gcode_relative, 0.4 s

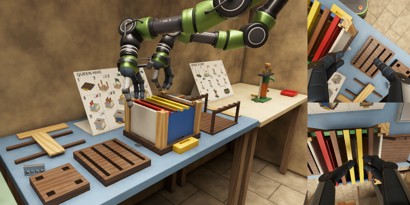R 617 -55 222, -8 -8 -99, -51 -85 11, 19, tips 0 -19 145, 12 17 146, -12 18 146. L 671 171 224, -16 -6 -99, 4 100 -7, 70, tips 0 44 145, 12 -43 147, -12 -43 147. Base. Camera 418 927 455, 22 -93 -29, -97 -24 3

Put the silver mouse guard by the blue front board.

T1 G91 G1 X0.6 Y0.3 Z-0.3 A0.1 B0.0 C0.0 S18.6
T2 G91 G1 X0.2 Y0.4 Z-0.2 A0.0 B0.0 C0.0 S70.2
M100 (base) 35.1 41.9 -2.3
